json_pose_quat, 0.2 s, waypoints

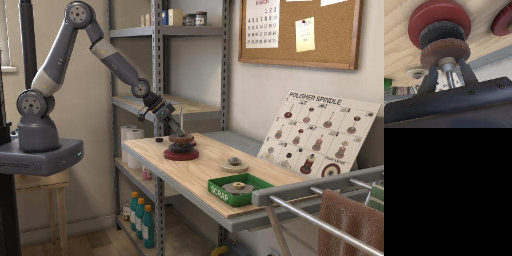R 575 156 952, 62 19 -76, -29 96 0, 45. Base. Camera 950 -1282 1277, -22 95 -21, 98 22 0
{"arm": {"position": [0.575, 0.156, 0.952], "rotation": [0.344, -0.139, 0.927, 0.051], "gripper": 0.045}, "base": [0.000, 0.000, 0.000]}

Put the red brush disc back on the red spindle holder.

{"arm": {"position": [0.554, 0.155, 0.975], "rotation": [0.344, -0.141, 0.927, 0.052]}}
